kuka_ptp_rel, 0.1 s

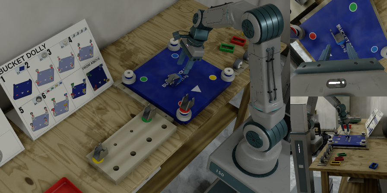R joints 95 13 -18 116 26 52 -101, -29 -425 126, 25 -16 -96, -45 -89 3, 48. Torso joints 452. Base. Camera 955 283 1200, -51 -47 -72, -69 73 1

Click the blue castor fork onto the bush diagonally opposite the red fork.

PTP_REL {A1 -2.59, A2 0.41, A3 -0.08, A4 -1.17, A5 -4.72, A6 0.83, A7 3.96}
